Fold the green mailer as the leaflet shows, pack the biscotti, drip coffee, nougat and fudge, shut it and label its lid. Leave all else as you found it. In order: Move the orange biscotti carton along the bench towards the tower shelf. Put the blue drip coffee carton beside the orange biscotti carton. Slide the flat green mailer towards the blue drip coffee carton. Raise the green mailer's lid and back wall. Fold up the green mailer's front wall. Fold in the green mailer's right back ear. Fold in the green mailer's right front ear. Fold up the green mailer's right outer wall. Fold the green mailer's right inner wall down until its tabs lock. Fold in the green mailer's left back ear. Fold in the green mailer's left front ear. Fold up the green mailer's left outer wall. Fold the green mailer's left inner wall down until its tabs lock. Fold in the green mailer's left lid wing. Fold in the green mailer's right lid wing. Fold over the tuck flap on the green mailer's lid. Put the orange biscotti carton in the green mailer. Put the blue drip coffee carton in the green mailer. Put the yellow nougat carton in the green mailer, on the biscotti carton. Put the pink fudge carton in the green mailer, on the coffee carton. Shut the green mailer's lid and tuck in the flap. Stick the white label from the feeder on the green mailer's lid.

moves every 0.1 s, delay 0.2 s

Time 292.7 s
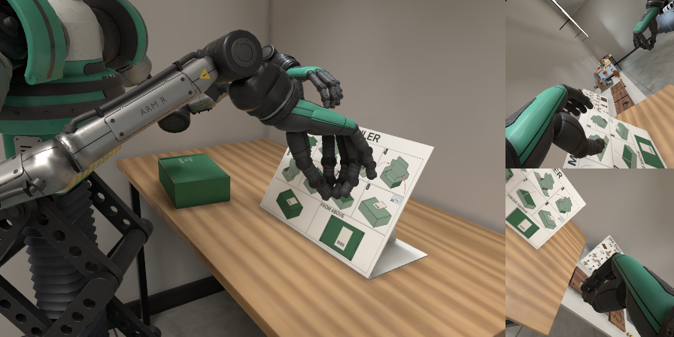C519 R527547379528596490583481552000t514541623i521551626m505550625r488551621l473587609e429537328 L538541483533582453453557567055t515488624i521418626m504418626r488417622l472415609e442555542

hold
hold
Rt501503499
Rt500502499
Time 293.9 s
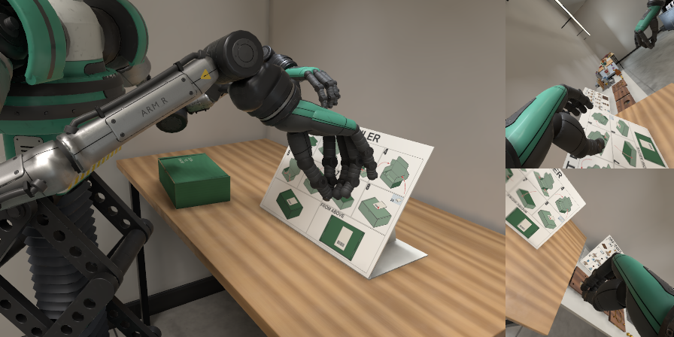C519 R528547378528596491583481552000t515542624i522551626m505550625r488551621l473587609e429537328 L536542488535582454450558565055t515488624i521418626m504418626r488417622l472415609e437555544

L476508557499486499500e453509497
L476508556500486499500
L475508556500486499500
L475509557500486499500
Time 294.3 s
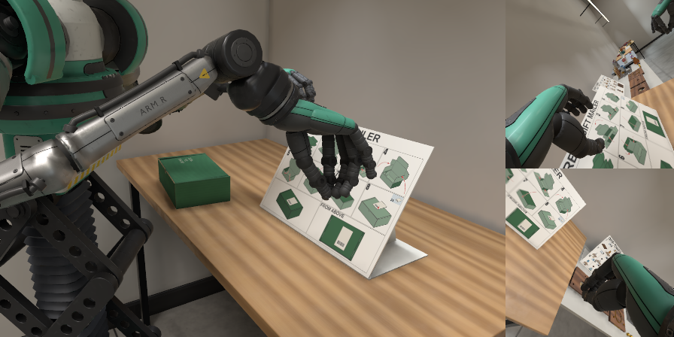C519 R528547378528596490583481552000t515542624i521551626m505550625r488551621l473587609e429537328 L526545511545580461440560553055t515488624i521418626m504418626r488417622l472415609e417558547

L476509558499486499500
L484513555499486499500
L498521551499485499500
L515530541499485499500
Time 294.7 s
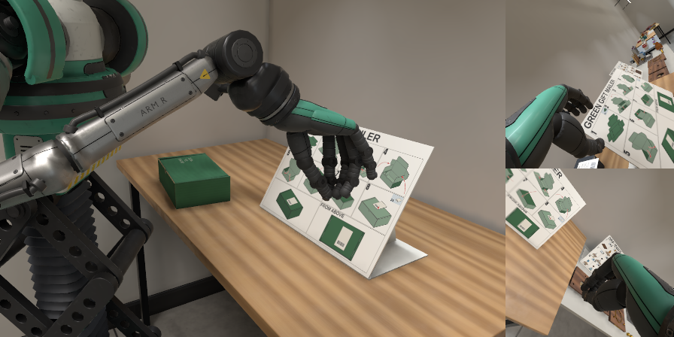C519 R528547378528596491583481552000t515542624i521551626m505550625r488551621l473587609e429537328 L515548534554579470432561540055t515488624i521418626m504418626r488417622l472415609e402561542

Rt500502499 L532537526500487499500
L543540514500489499500
L548540508500490499500
L548540507500490499500
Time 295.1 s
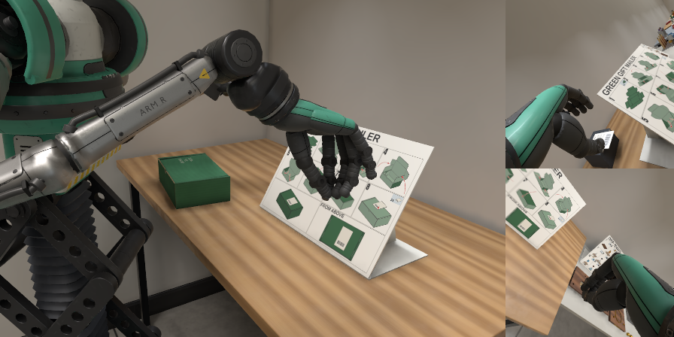C519 R528547378528596490583481552000t514542624i521551626m505550625r488551621l473587609e429537328 L519559551560578480426563525055t515488624i521418626m504418626r488417622l472415609e402563538

L548540507500490499500
Rt501503499 L539533506500492499500
L522518502
L507505500
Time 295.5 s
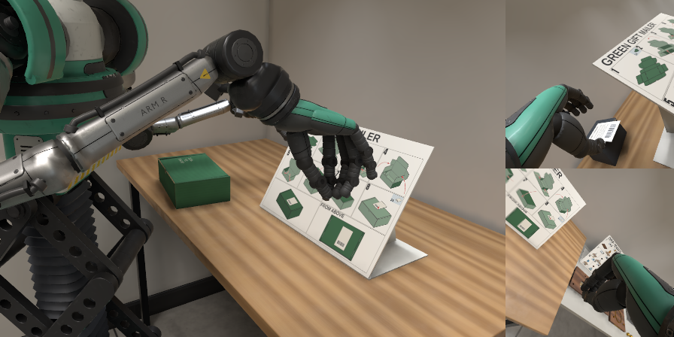C519 R528547378528596490583481552000t514541624i521551626m505550625r488551621l473587609e429537328 L538576555563577488424564514055t515488624i521418626m504418626r488417622l472415609e415566535

hold
hold
hold
hold
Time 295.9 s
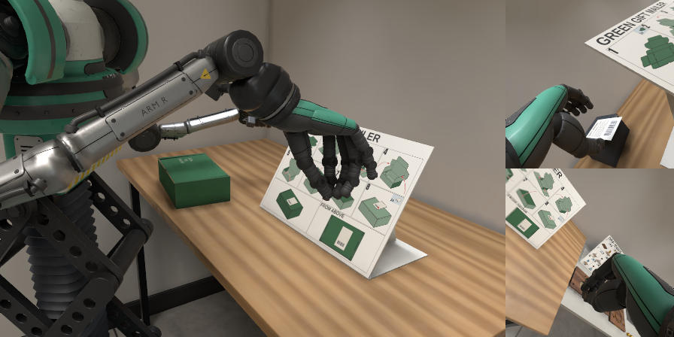C519 R528547378528596490583481552000t514541624i521551626m505550625r488551621l473587609e429537328 L544580556563577490424564512055t515488624i521418626m504418626r488417622l472415609e420567533

L501500499
L501500500
hold
hold
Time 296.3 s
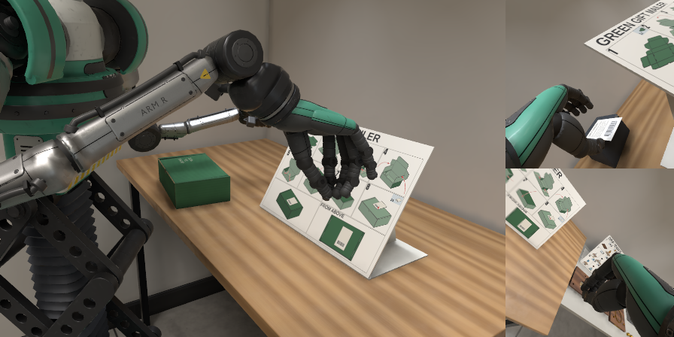C519 R528547378528596490583481552000t514541624i521551626m505550625r488551621l473587609e429537328 L544580556563577490424564512055t515488624i521418626m504418626r488417622l472415609e420567533

hold
Ri500498499 L506515499499499496500t500495500i500505500m500505500r500505500l500506500
L511530499499499491500r500510500
L514540498498499489500t500495500i500505500m500505500r500505500l500506500
L516537499499499489500t500496500i500506500m500505500r500505500l500505500
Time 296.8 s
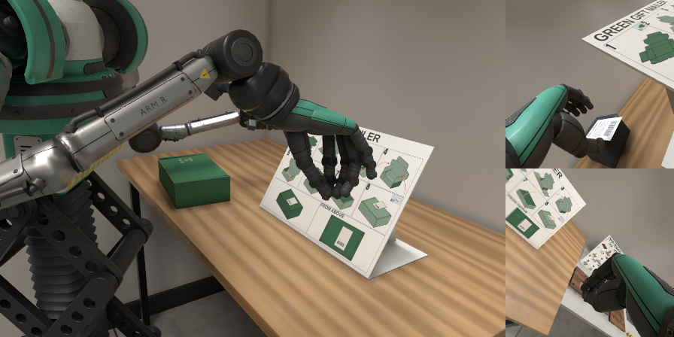C519 R528547378528596490583481552000t514541624i521551626m505550625r488551621l473587609e429537328 L546584556566574490426567511051t515486624i521421626m504421626r488419622l472418609e421567532

L519533497499499490500t500496500m500505500r500503500
L521526497499499491500t500496500
L524516496500499493500i500503499
L525508497500499496500t501490498i500506499m500503499
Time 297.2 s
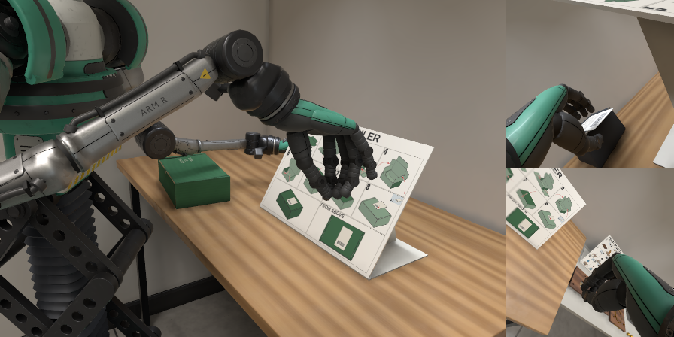C519 R528547378528596490583481552000t514542624i522551626m505550625r488551621l473587609e429537328 L552597555576564489436576509040t515482624i521427626m504426626r488426622l472424609e432570522

L517502498t500499500i500499500m500500499
L506500500500500500500m500499500
Ri499497499 L500500500
Li500499500
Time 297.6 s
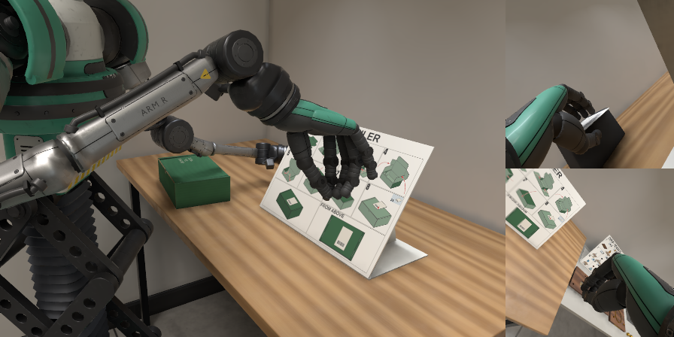C519 R528547378528596490583481552000t514542624i522551626m505550625r488551621l473587609e429537328 L561601554580559489442581507031t516476624i521430625m504429625r488427622l472425609e444565520

hold
L503499499t500495500i500505500m500505500r500505500l500505500
L509498497
L511497497t500495500i500505500m500505500r500505500l500505500
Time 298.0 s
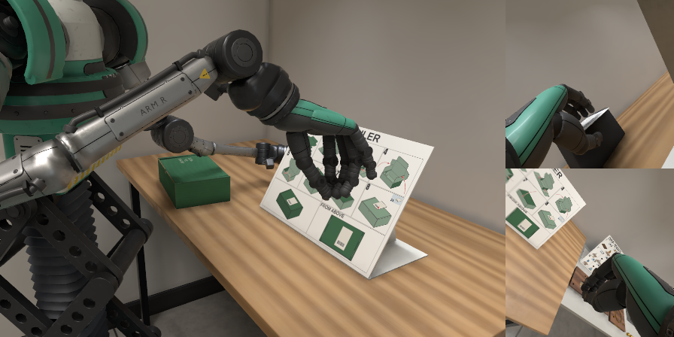C519 R528547378528596490583481552000t514542624i521551626m505550625r488551621l473587609e429537328 L561601554580559489442581508036t515478624i521428625m504428625r488427622l472425609e445565520

Ri500497499 Lt500496500i500505500m500505500r500505500l500505500
L502499500t500496500i500505500m500505500r500505500l500505500
Lt500496500i500505500m500505500r500505500l500505500
Lt500496500i500505500m500505500r500505500l500505500
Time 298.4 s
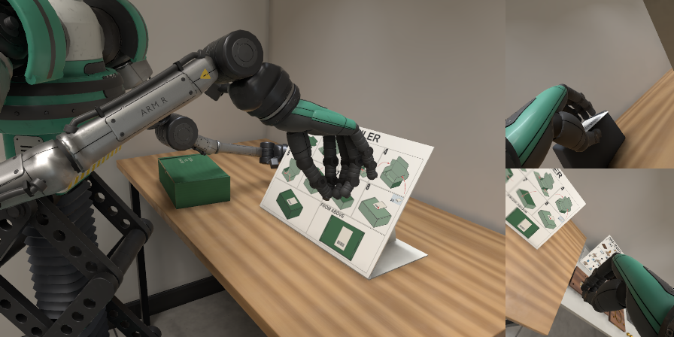C519 R528547378528596490583481552000t514542624i521551626m505550625r488551621l473587609e429537328 L564600553580559489442581508023t515472624i521435625m504435625r488434622l472432609e447564520

Lt500496500i500505500m500505500r500505500l500505500
Lt500495500i500506500m500505500r500505500l500505500
Lt500495500i500506500m500505500r500505500l500505500
Lt499495500i500506500m500505500r500506500l500505500
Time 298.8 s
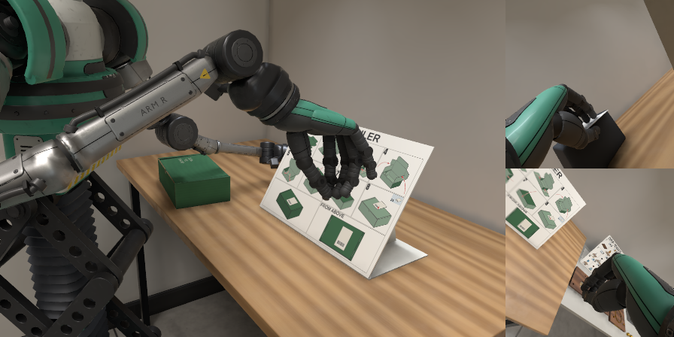C519 R528547378528596490583481552000t514542624i521551626m505550625r488551621l473587609e429537328 L564600553580559489442581508011t516467625i521441626m504441625r488440622l472438609e448564520

Li500502500m500505500r500506500l501505500
Lt500498499i500503499m500501499r500506500l501506500
Lt501492497i500506497m500502498l500505500
Lt502486495i499510496m500503497r500503499
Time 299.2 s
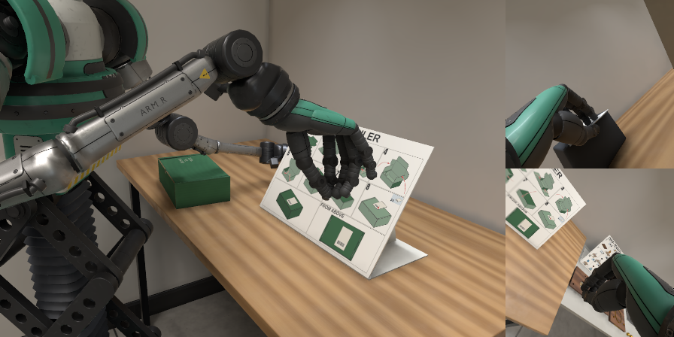C519 R528547378528596490583481552000t514542624i521551626m505550625r488551621l473587609e429537328 L564600553580559489442581508005t515464625i521444626m504445626r488446622l472444609e447564520

Lt502483494i499512496m500504498r500504498
Lt502486495m500504498r501504498
L499501500i499513495
L496498500t502488496
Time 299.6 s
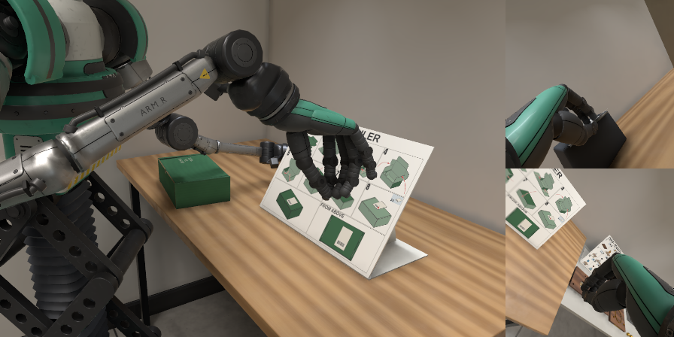C519 R528547378528596490583481552000t514542624i521551626m505550625r488551621l473587609e429537328 L564600553580558489442581508000t515459623i521444626m504446624r487450622l472449609e448564520

L491494500r500502499
L485487501m501502500
L481481502
L480476503t500493497i500509496
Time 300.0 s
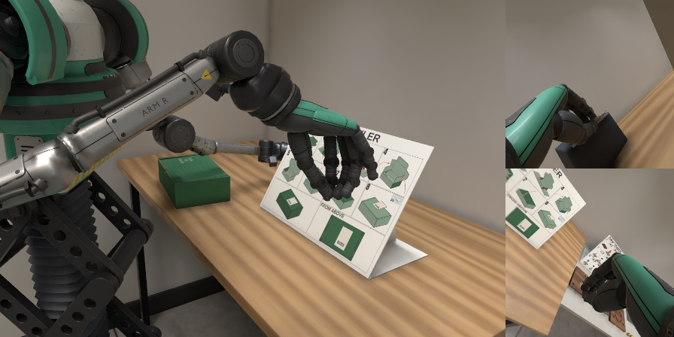C519 R528547378528596490583481552000t514542624i521551626m505550625r488551621l473587609e429537328 L563598553580559489442581508000t516458623i520446625m504447624r488451621l472449609e445565520

L479473502t500496498i501507497m500502499
L477468503t500494498
L474464504t500494498i500506498
L473461504t500492497
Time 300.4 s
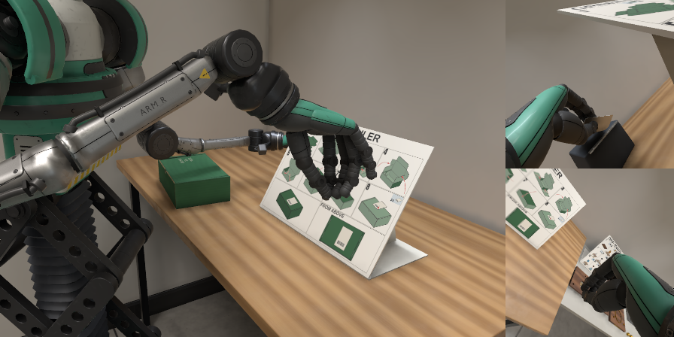C519 R528547378528596490583481552000t514542624i521551626m505550625r488551621l473587609e429537328 L554588554580559490441581508000t516459623i521448625m504447625r488452621l472449609e434569520

L475464503t500490496i499507497m500503498
L484476502t501489496i499508497
L494491501500501500500
Lt500494498i500506498m500502499l500501500
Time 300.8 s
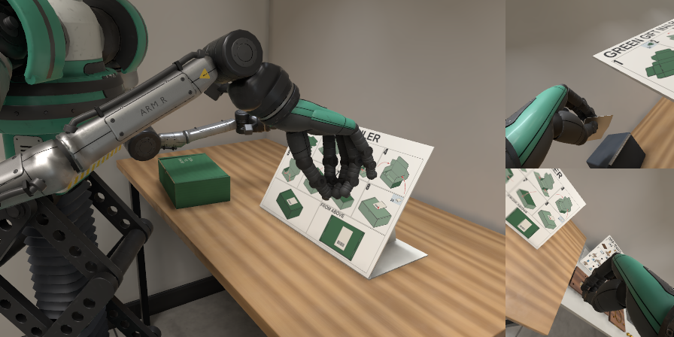C519 R528547378528596490583481552000t514542624i521551626m505550625r488551621l473587609e429537328 L545575556580559490441581508000t516459623i521448625m504447624r488452621l472449609e422571523

hold
hold
B497501504
B489505514
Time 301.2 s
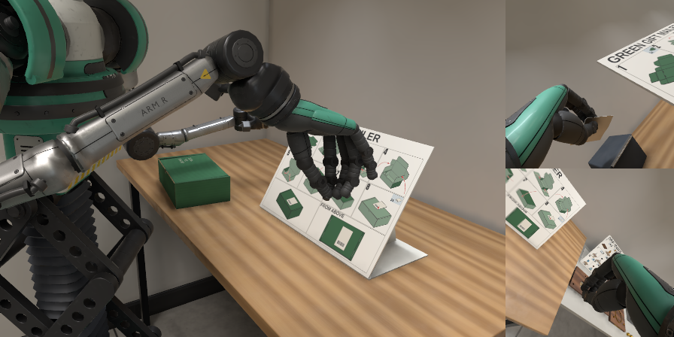C519 R528547378528596490583481552000t514542624i521551626m505550625r488551621l473587609e429537328 L543573556580559489441581508000t516459623i521448625m504447624r488452621l472449609e420571524

B478509530
B466514545
B456517557
B449520565
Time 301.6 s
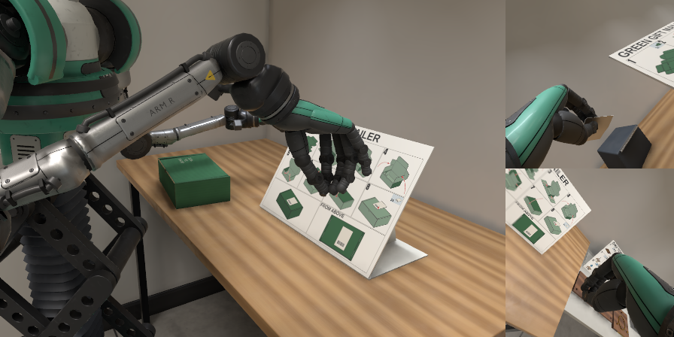C519 R528548384527596492581481555000t514542624i521551626m505550625r488551621l473587609e430537331 L536573562580560493441580506000t516459623i521448625m504447624r488452621l472450609e413571527

B446521570
B446520570
L501499498 B450519566
B457516558
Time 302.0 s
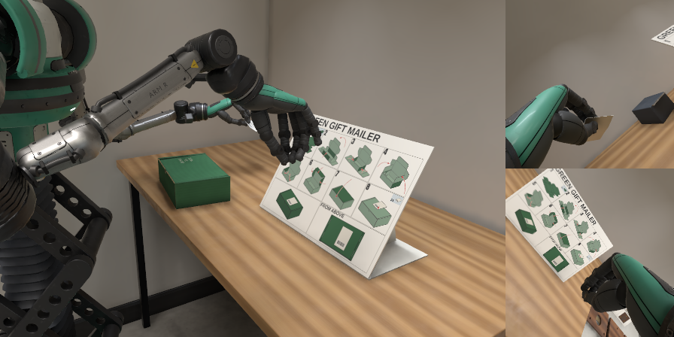C519 R515547415529596496570481569000t514542624i521551626m505550625r488551621l473587609e430537345 L493573592580559506441581495000t516459623i521448625m504447624r488452621l472450609e379571535

B466513546
B477509530
B490505514
hold
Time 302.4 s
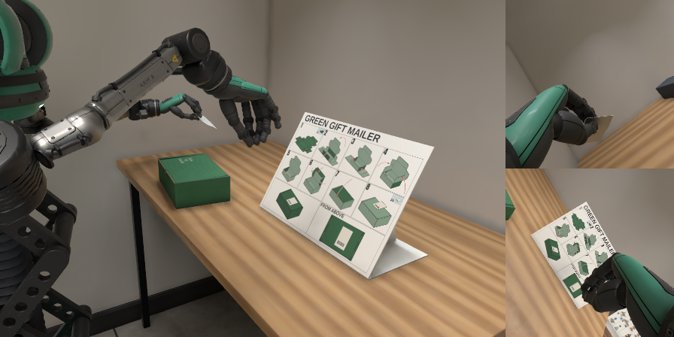C519 R499546443530595501557481580000t514542624i521551626m505550625r488551621l473587609e428537357 L445573613578559520443581485000t516459623i521448625m504447624r488452621l472450609e347571536

hold
hold
hold
hold
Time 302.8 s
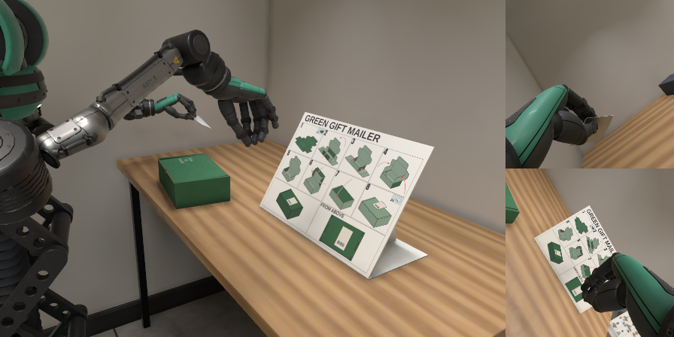C519 R499547445529596502556481581000t514542624i521551626m505550625r488551621l473587609e428537359 L443573614578559522443581484000t516459623i521448625m504447624r488452621l472450609e342571536

hold
hold
hold
hold
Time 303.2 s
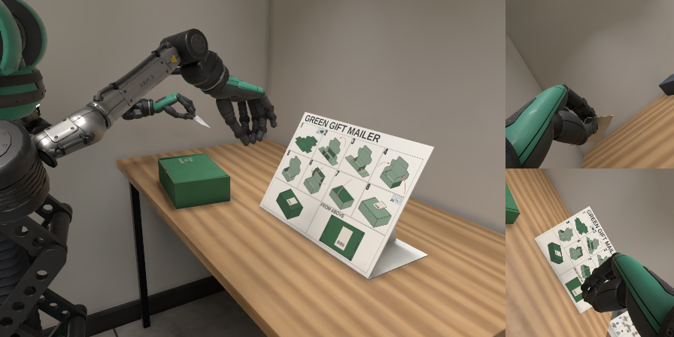C519 R498547445529596502556481581000t514542624i521551626m505550625r488551621l473587609e428537359 L442573614578559522443581484000t516459623i521448625m504447624r488452621l472450609e342571536

hold
R493507521500496501500 L499501483497504498500
R488515543501492503500 L500503466495507497500
R485519555501490504500 L502505457494509496500
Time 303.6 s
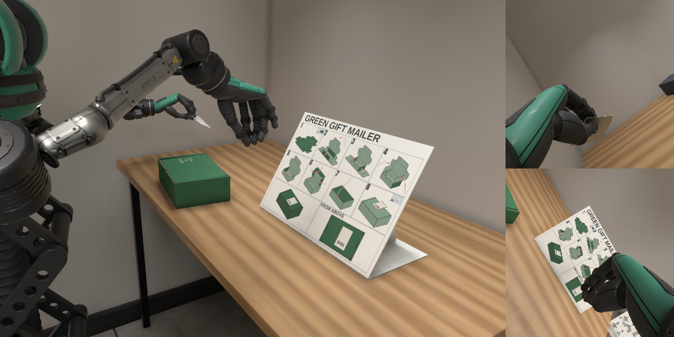C519 R499547445529596502556481581000t514542624i521551626m505550625r488551621l473587609e428537359 L443573614578559521443581484000t516459623i521448625m504447624r488452621l472450609e342571536

R485519555501491504500 L502505458493510496500t500492497i499508497e487503485
R485519555502491504500 L501505458493510496500t500490496m500503499e483501490
R484518555502490504500 L501504458493510496500t501489496i499509496e481499493
R484518554502490503500 L501504457493509496500e483499492
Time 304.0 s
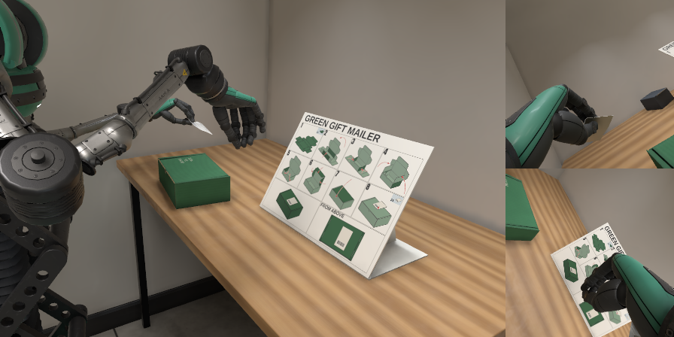C519 R493554464524597506547483587000t514542624i521551626m505550625r488551621l473587609e433544372 L444574598582556508445582484000t516459623i521448625m504447624r488452621l472450609e339573529

R484518554502490503500 L501504457494510496500i499509496m500504499e484498493
R485519554502490504500 L502505457493510496500t500491497i499508497m500503499e486499493
R485519554501490504500 L502505458493510496500t500494498i499506497m500502499e487498495
R485519554502491504500 L502506458493510496500e489498495
